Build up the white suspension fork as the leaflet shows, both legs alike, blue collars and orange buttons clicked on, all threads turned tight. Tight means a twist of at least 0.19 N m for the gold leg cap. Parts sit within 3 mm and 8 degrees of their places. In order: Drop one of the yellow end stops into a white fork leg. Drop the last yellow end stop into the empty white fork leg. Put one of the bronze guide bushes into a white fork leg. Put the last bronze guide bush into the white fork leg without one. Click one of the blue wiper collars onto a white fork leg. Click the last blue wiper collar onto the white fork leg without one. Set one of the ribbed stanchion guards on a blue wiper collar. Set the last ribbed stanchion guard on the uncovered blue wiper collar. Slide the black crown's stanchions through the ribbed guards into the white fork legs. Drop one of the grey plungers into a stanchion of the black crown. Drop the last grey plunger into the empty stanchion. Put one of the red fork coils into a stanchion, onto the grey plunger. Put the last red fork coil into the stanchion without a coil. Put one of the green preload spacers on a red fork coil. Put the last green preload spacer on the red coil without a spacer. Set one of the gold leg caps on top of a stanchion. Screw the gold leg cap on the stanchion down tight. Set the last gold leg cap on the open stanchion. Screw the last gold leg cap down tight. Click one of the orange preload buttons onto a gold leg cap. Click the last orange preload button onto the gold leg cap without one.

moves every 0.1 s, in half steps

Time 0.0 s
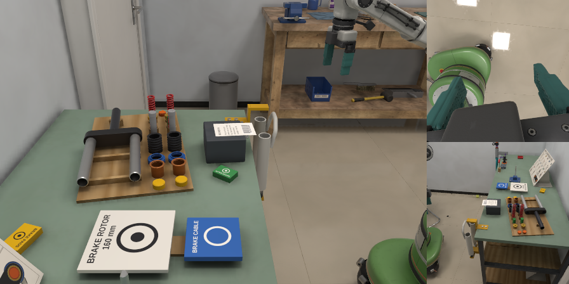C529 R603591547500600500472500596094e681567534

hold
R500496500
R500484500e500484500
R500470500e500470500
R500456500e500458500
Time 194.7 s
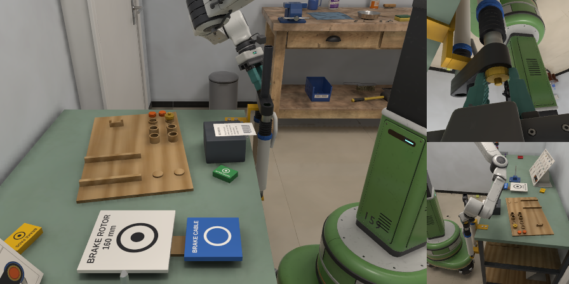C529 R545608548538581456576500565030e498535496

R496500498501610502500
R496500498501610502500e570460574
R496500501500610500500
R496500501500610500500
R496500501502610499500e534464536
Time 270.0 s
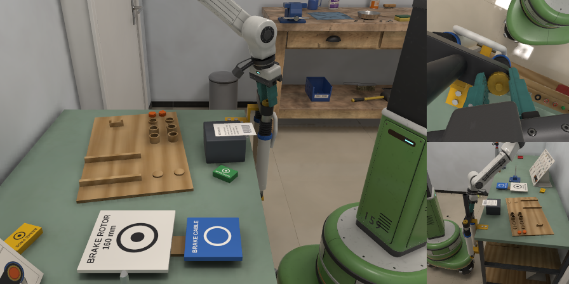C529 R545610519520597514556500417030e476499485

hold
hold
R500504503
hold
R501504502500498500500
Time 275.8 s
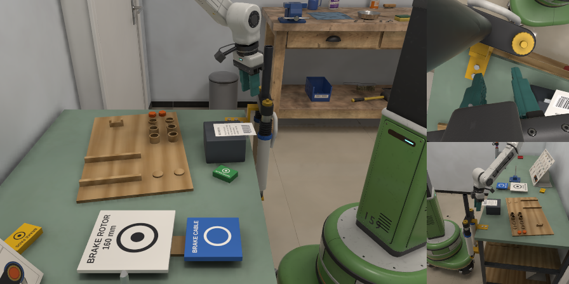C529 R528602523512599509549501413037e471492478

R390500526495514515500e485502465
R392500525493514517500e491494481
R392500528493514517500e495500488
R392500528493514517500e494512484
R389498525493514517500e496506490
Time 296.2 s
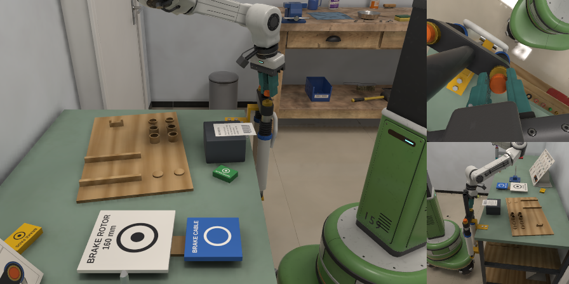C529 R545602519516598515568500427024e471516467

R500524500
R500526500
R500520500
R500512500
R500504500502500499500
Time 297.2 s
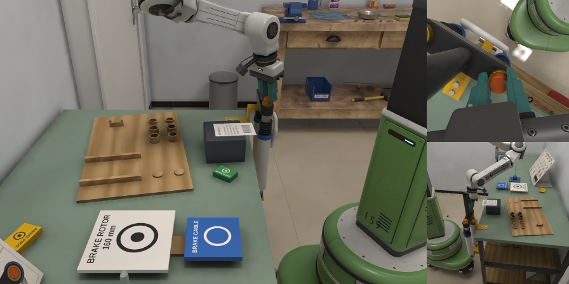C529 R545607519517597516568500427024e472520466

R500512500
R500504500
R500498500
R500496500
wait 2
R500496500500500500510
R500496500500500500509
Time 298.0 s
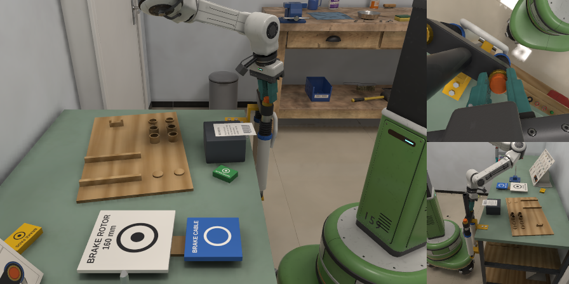C529 R545607519517597515568500427024e472520466

hold
hold
hold
hold
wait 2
R500472500e495476507
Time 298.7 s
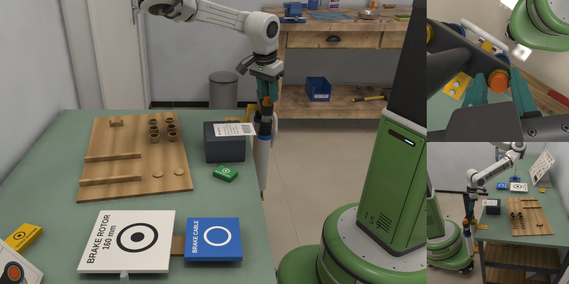C529 R545606519517597516568500427033e472519466

R497440497500500500527
R494416490
R489408478
R485404473e479432473
R484408472e482430470
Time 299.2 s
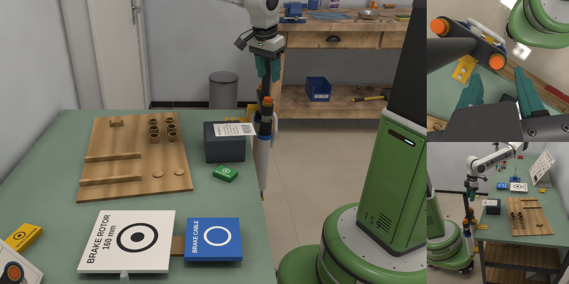C529 R543585515517597516568500427048e467505462

R486420475e484436469
R489440481
R494466490
hold
hold
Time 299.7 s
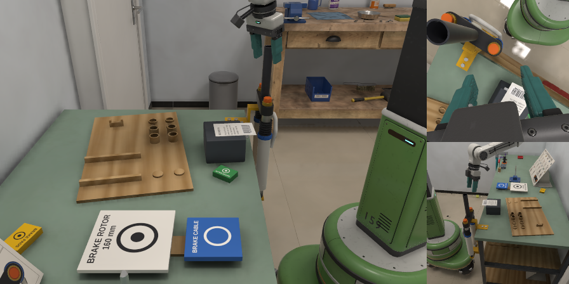C529 R541572511517597516568500427060e465495457

hold
hold
hold
hold
hold
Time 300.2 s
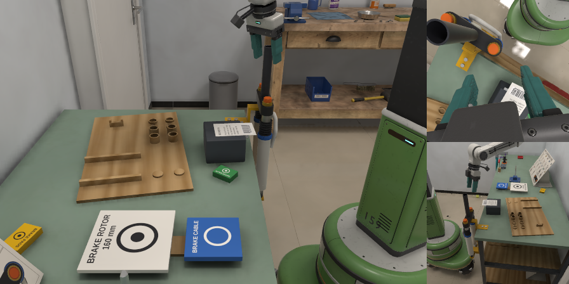C529 R541572511517597516568500427060e465495457

hold
hold
hold
hold
hold
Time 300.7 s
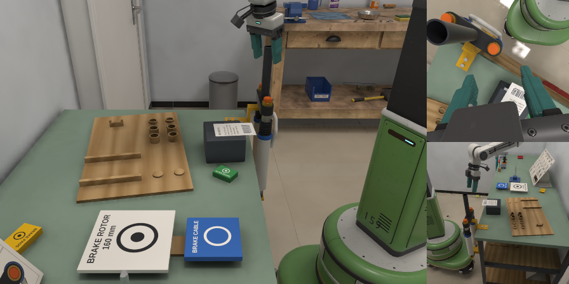C529 R541572511517597516568500427060e465495457

done
